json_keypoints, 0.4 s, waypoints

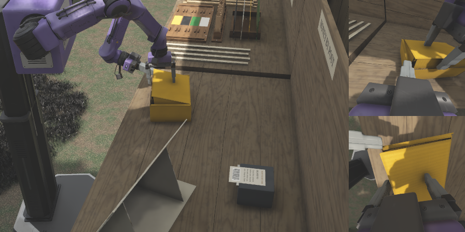R 482 53 108, 6 0 -100, 100 -3 6, 93. L 441 155 94, 91 -26 -32, -28 -96 1, 0. Base. Camera 470 -1543 1011, 3 82 -56, 100 -4 0
{"right": {"points": [475.2, 53.1, 227.3, 426.0, 54.7, 104.2, 538.7, 51.9, 110.8]}, "left": {"points": [332.0, 186.7, 132.8, 438.3, 145.5, 93.9, 443.8, 164.7, 93.8]}, "base": [0.0, 0.0, 0.000]}

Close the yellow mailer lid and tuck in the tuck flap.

{"right": {"points": [464.6, 54.3, 209.5, 408.4, 55.4, 89.6, 520.4, 52.8, 89.5]}, "left": {"points": [334.1, 186.2, 129.2, 439.8, 145.5, 88.3, 445.3, 164.8, 88.2]}, "base": [-0.1, 0.0, 0.000]}
